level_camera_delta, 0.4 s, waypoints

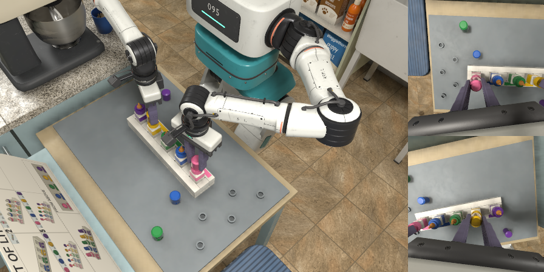R -154 879 688, 0 100 0, -36 0 93, 31. L -14 880 524, 0 100 0, -78 0 63, 31. Base. Camera 1019, 1 82 57, 100 -1 0

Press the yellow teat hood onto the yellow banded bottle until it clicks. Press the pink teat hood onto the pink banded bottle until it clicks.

R497503499504500488490 L498503497511500492469 B500500500
